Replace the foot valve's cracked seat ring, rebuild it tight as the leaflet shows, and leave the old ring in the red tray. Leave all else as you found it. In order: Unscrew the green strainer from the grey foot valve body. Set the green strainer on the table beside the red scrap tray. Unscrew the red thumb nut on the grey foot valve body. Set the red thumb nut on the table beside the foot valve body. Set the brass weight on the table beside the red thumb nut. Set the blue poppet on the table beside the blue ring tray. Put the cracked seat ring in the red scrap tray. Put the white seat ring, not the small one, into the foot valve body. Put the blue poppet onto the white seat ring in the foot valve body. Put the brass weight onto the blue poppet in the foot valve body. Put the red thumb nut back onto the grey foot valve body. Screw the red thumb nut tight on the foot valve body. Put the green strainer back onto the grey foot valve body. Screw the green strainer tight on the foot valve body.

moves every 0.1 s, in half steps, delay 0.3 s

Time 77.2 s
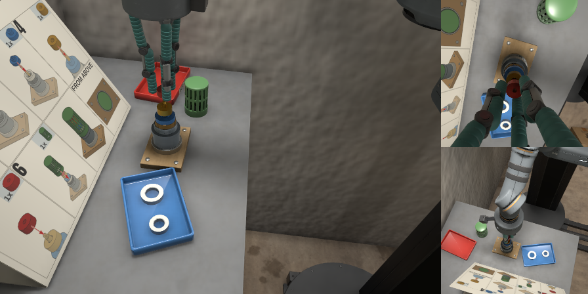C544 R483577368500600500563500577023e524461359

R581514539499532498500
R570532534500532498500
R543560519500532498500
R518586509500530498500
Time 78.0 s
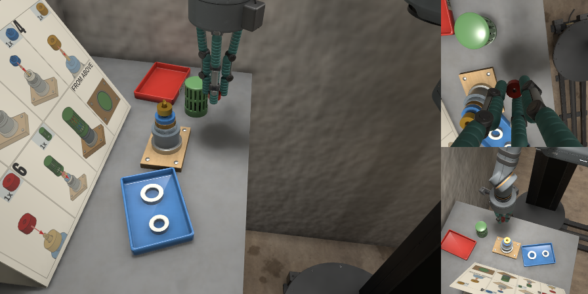C544 R505592377501600500592499540023e526464370

R500558500
R499540498
R500526500
R500518500
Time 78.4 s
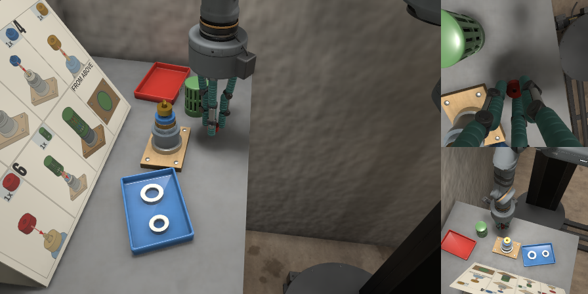C544 R505610377500600500593500537023e515478373

Re507508504
R500506500
hold
hold
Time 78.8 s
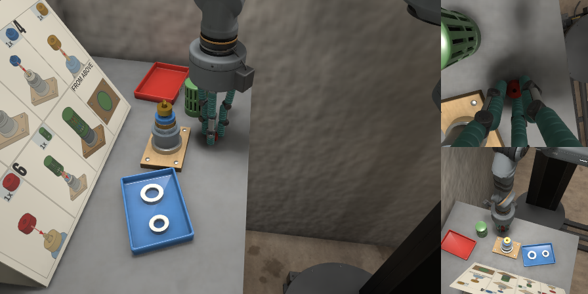C544 R505613377500600500593500537023e514482374

R500504500500500500507
R500500500500500500512
hold
hold
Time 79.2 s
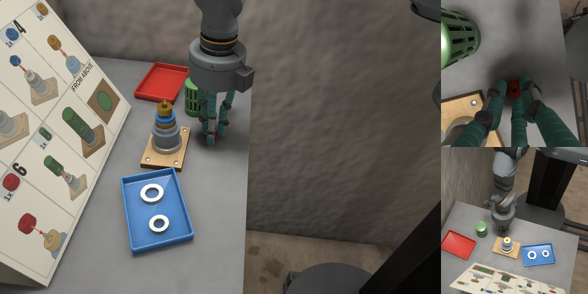C544 R505613377500600500593500537023e515482374

hold
R500496500
R500482500
R500462500
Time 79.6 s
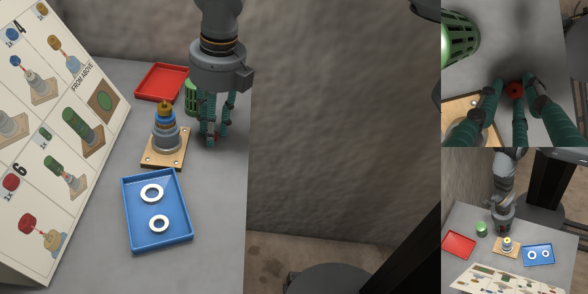C544 R505613377500600500593500537035e515482373

R500432500
R500406500500500500507
R500390500
R497390497
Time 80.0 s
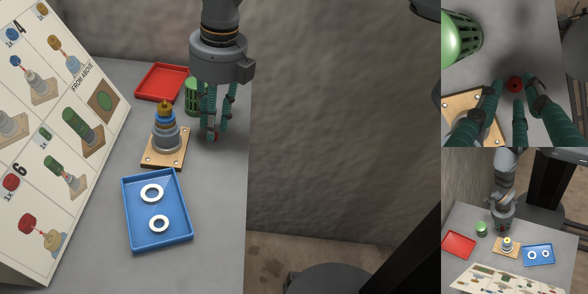C544 R505605377500600500593500537035e519474372

R478402490
R456420479
R428452465
R412480457
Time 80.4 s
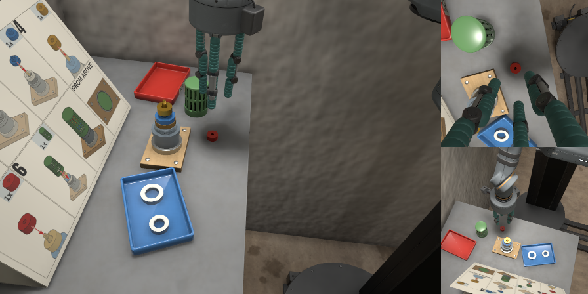C544 R503582376499600500593501537042e533458367

R419500461
R437512472
R465526485
R487540495
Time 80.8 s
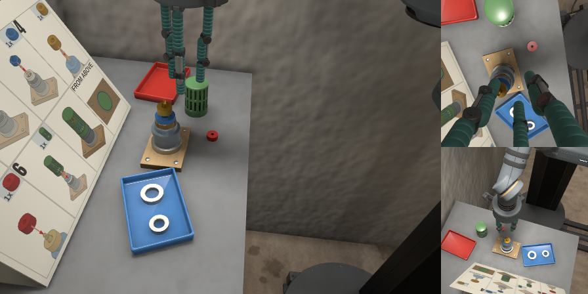C544 R487576369500600500593500537042e527460360

R496546499
R500542500
R500532500
R500522500
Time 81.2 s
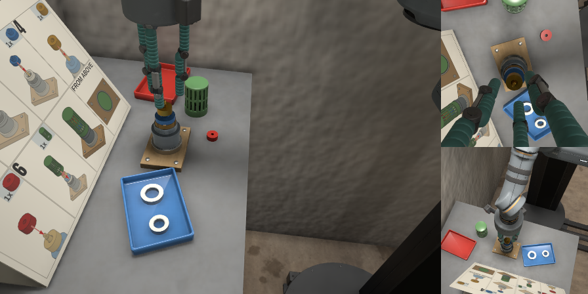C544 R482583367500600500593500537042e520466359

hold
R500502500
hold
R500500500500500500474
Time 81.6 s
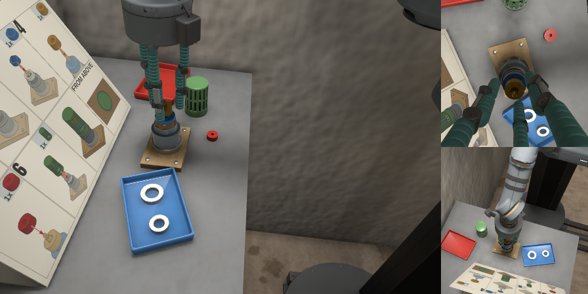C544 R482588367500600500593500537042e517469360

hold
R500500500
hold
hold
hold
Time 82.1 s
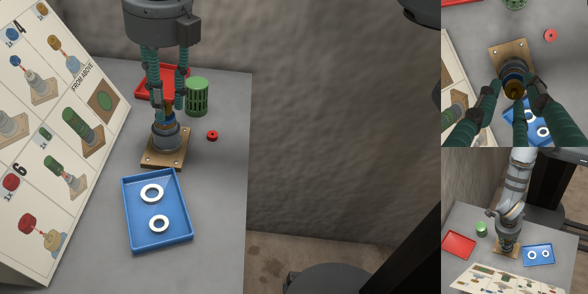C544 R482588367500600500593500537031e517468360

hold
hold
R500484500
R500468500
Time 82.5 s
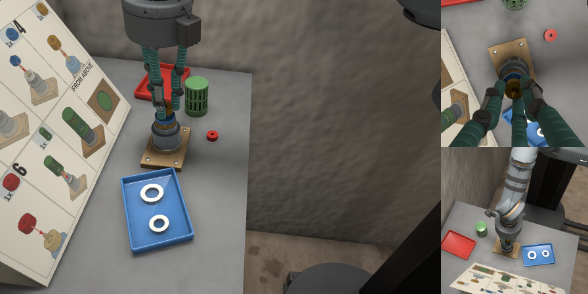C544 R482588367500600500593500537026e517468360

R502448500
R506434500
R526446496
R550468492
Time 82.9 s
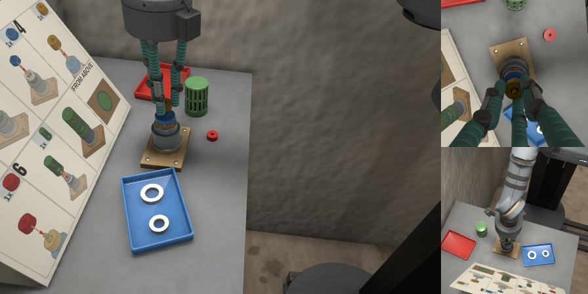C544 R482584367500600500593500537026e521465359

R574486486
R589498483
R584518484
R567538488
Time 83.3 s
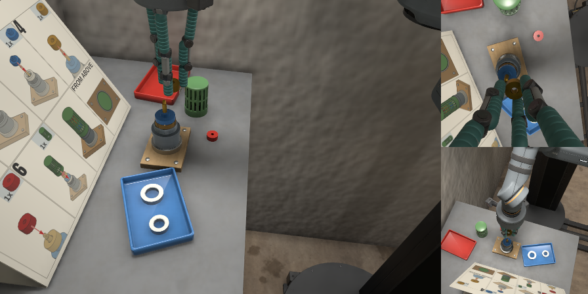C544 R489574366499600500593501537026e531456358

R537566493
R515588498
R504600499
R502602500
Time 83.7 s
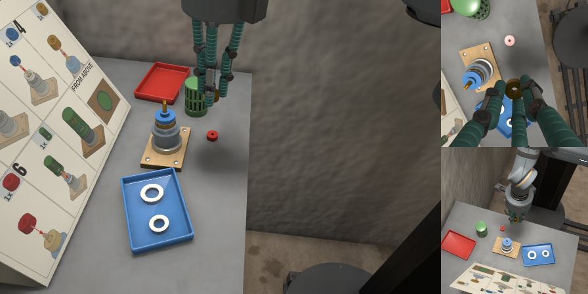C544 R506579362499600500593501537026e532456358

R500590500
R500574500
R500554500
R500536500
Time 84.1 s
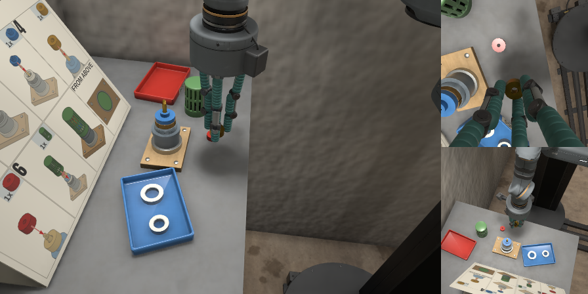C544 R507601362501600500593499537026e516472360

R500524500
R500516500
R500508500
hold
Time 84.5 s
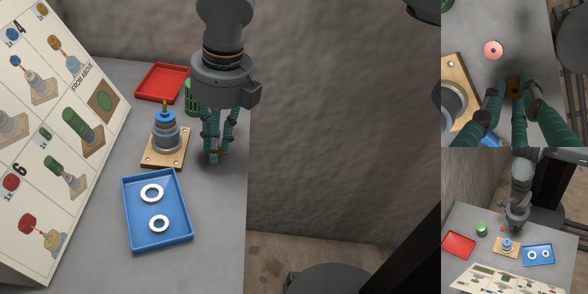C544 R507612362500600500593500537026e511480361

hold
R500502500500500500508
R500500500500500500512
hold
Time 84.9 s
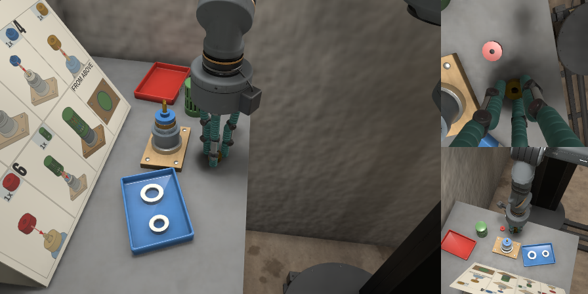C544 R507613362500600500593500537026e511481361

hold
hold
R500498500
R500484500
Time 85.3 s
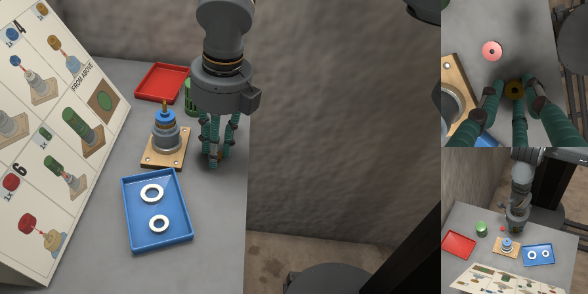C544 R507613362500600500593500537038e511481361

R500464500
R500434500
R500410500500500500514
R500398500
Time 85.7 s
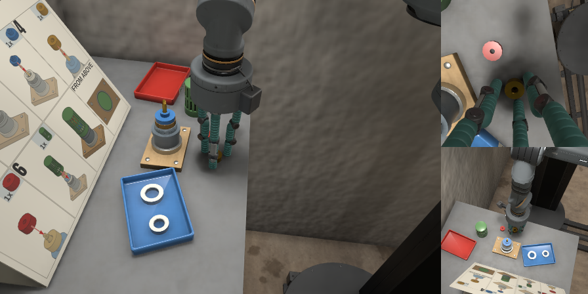C544 R507611362500600500593500537038e513477361

R498394501
R483404502
R461416507
R433446512
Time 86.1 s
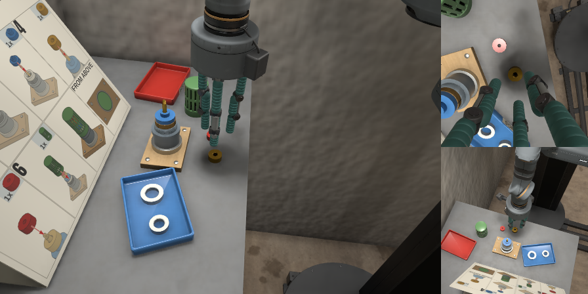C544 R507591362499600500593501537047e527460359

R412474515
R410492514
R424504514
R452520509
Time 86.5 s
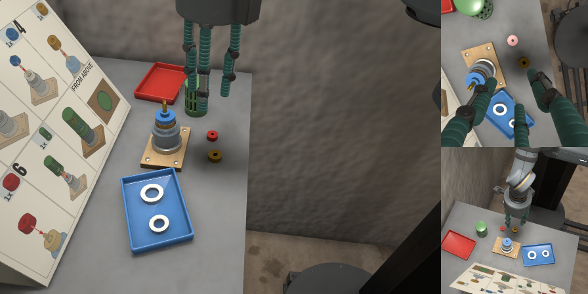C544 R496576364500600500593500537052e530457358

R476534504
R489546501
R496550501
R500550500
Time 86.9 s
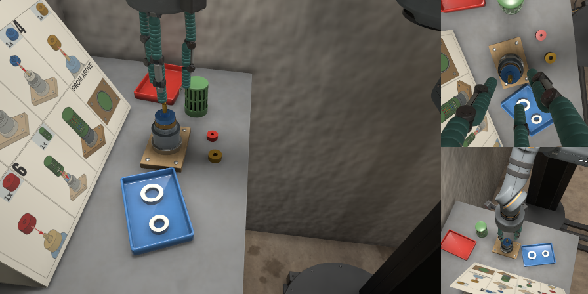C544 R483578367501600500593499537052e522463359

R502544500
R500532498
R500520500
R500510500
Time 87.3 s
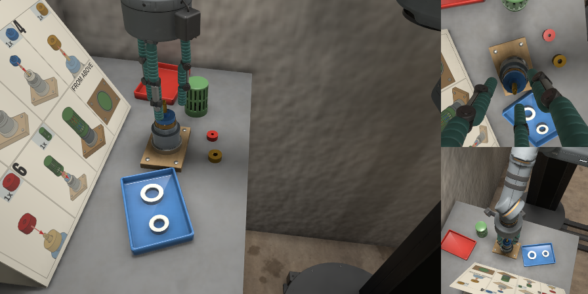C544 R482589367500600500593500537052e516469360

hold
hold
R500498500500500500474
hold
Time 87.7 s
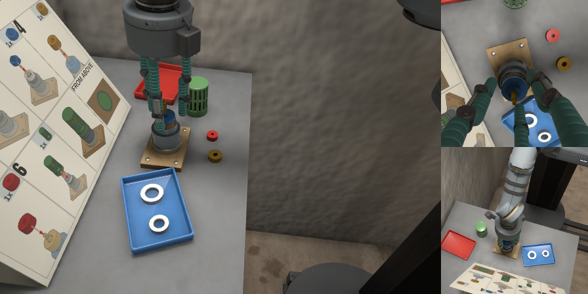C544 R482593367500600500593500537052e515471360

hold
hold
hold
hold
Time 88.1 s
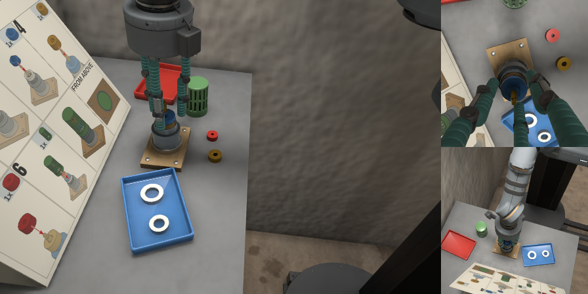C544 R482592367500600500593500537039e515471360

hold
hold
hold
hold
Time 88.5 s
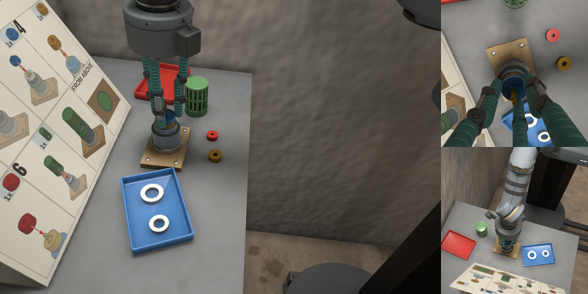C544 R482592367500600500593500537035e515471360

R500484502
R500464502
R500436500
R502420499
R513430489
R527452474
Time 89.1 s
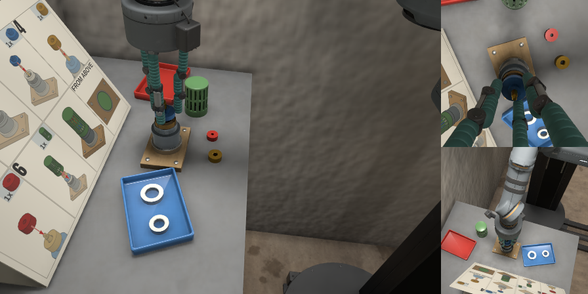C544 R482587367500600500593500537035e519466359

R548474448
R565492430
R573508424
R567522432
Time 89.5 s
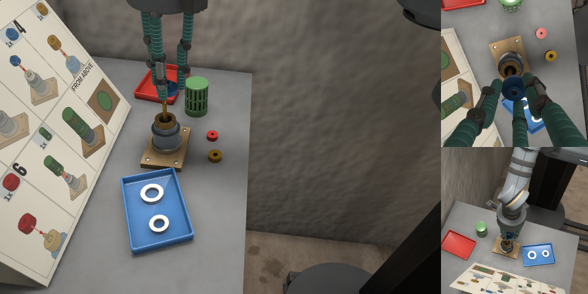C544 R486574363499600500593501537035e528457355

R547550452
R526580471
R511600488
R503608497
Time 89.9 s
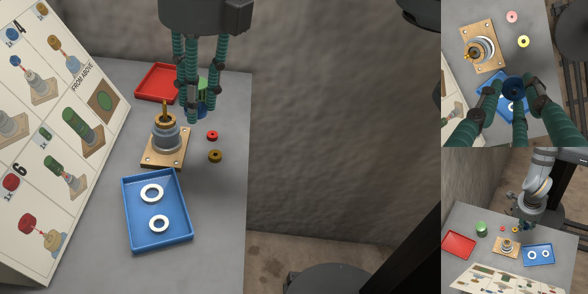C544 R500577348499600501593501537035e530455347

R500600500
R500586502
R500564502
R500544500
